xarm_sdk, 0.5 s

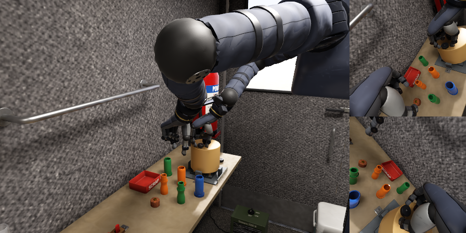R 458 16 913, 0 -1 -100, 91 41 0, 17, tips 15 24 124, 16 69 125, 6 42 71, -10 40 62, -22 39 57. L 423 223 978, 0 0 -100, -92 39 0, 29, tips 15 -17 124, 15 -77 125, 6 -44 74, -10 -40 66, -21 -39 60. Base. Camera -20 852 1305, 57 -78 -27, -81 -58 -2
right.set_servo_cartesian([458.1, 16.3, 913.2, -179.8, 0.3, 114.1])
right.set_gripper_position(151)
right.move_thumb(14.9, 23.9, 124.2)
right.move_index(15.6, 69.3, 125.2)
right.move_middle(6.4, 42.4, 71.5)
right.move_ring(-9.6, 40.5, 61.9)
right.move_little(-21.6, 39.2, 57.4)
left.set_servo_cartesian([423.0, 222.5, 977.6, -179.9, 0.0, -113.1])
left.set_gripper_position(253)
left.move_thumb(14.8, -16.6, 124.1)
left.move_index(14.7, -76.8, 125.3)
left.move_middle(6.1, -43.5, 74.2)
left.move_ring(-9.9, -40.1, 66.1)
left.move_little(-21.2, -38.8, 59.8)
base.move(0.0, 0.0, 0.0)

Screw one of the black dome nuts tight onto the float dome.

right.set_servo_cartesian([457.2, 16.6, 912.9, -180.0, -0.5, 164.2])
right.set_gripper_position(147)
right.move_thumb(15.1, 25.7, 124.2)
right.move_index(14.8, 67.6, 125.2)
right.move_middle(6.4, 42.9, 73.4)
right.move_ring(-9.6, 40.5, 65.9)
right.move_little(-21.2, 39.3, 59.3)
left.set_servo_cartesian([423.1, 222.7, 977.4, -179.9, 0.0, -113.1])
left.set_gripper_position(256)
left.move_index(14.6, -76.7, 125.3)
left.move_middle(6.5, -43.2, 74.5)
left.move_ring(-9.9, -40.1, 65.8)
left.move_little(-20.9, -38.8, 59.9)
